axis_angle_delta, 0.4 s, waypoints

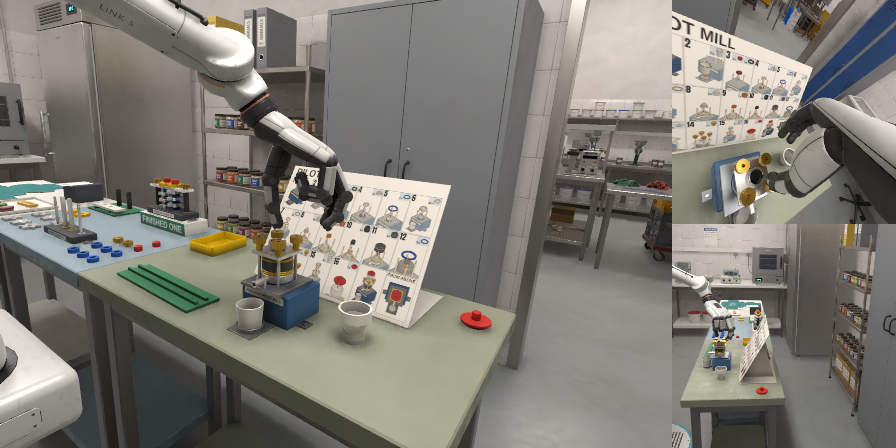R 544 -187 202, 0 0 -100, 74 -67 0, 70, tips 21 21 177, 34 112 178, 9 112 178, -14 57 93, -30 56 84. Base. Camera 3 -631 371, 80 55 -25, 57 -82 5

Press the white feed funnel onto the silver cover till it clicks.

position: -0.2 -8.8 -2.7; rotation: -0.05 -0.06 1.00 7.9; gripper: 7.0; thumb: 0.0 0.0 0.0; index: 0.0 0.1 0.0; middle: 0.0 0.0 0.0; ring: 0.0 0.0 0.0; little: 0.0 0.0 0.0
